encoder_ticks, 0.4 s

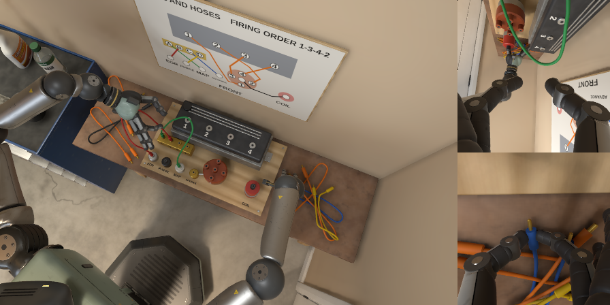R joints 97 21 -124 53 -60 21 108, 714 -258 25, 12 4 -99, 94 33 12, 6, tips 0 -15 144, 23 84 142, 0 9 146, -23 83 143. L joints 97 65 -74 102 -62 26 -14, 597 206 326, 33 -69 -64, 91 41 2, 27, tips 0 23 145, 23 -100 131, 0 -21 146, -23 -102 129. Torso joints 700. Base. Camera 404 -226 1309, 23 18 -96, 61 -79 0
3149,2289,634,2654,1369,2292,3281,6,0,-15,144,23,84,142,0,9,146,-23,83,143,3155,2785,1201,3211,1341,2346,1884,27,0,23,145,23,-100,131,0,-21,146,-23,-102,129,700,0,0,2048

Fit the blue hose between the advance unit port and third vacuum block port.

3192,2290,660,2696,1323,2286,3302,0,0,3,136,23,79,145,0,-17,131,-23,78,145,3155,2785,1201,3212,1341,2345,1884,26,0,24,145,23,-104,128,0,-21,146,-23,-102,130,700,0,0,2048
